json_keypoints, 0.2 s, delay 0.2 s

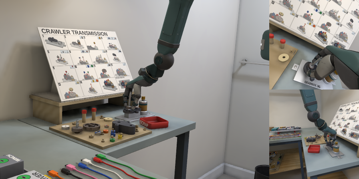R 630 -105 56, 14 18 -97, 87 -48 3, 18, tips 15 24 124, 16 70 125, 6 43 74. Base. Camera 125 1036 336, 39 -91 -17, -92 -40 5
{"arm": {"points": [613.3, -126.5, 172.9, 613.1, -95.5, 55.4, 646.2, -113.8, 56.6], "thumb": [15.1, 23.9, 123.8], "index": [15.5, 70.4, 125.2], "middle": [6.0, 43.1, 73.6]}, "base": [0.0, 0.0, 0.000]}

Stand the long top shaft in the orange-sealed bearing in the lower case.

{"arm": {"points": [613.2, -126.8, 173.1, 615.6, -97.3, 55.7, 643.3, -112.6, 56.7], "thumb": [15.2, 28.1, 123.8], "index": [15.6, 64.8, 125.3], "middle": [5.9, 43.2, 73.9]}, "base": [0.2, 0.0, 0.000]}
